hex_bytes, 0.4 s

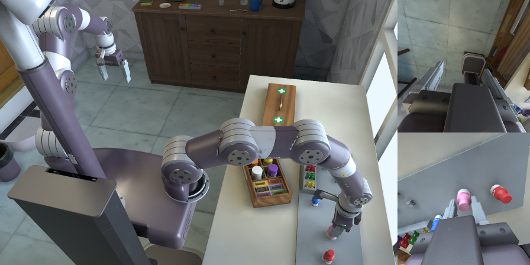R 397 976 469, -1 100 0, -41 0 -91, 36. L -391 707 1024, 0 100 0, 97 0 -26, 94. Base. Camera 1045, -5 72 69, 100 7 0

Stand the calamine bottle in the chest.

7FE7FA80D800800800FFF800800800800800800000800800800
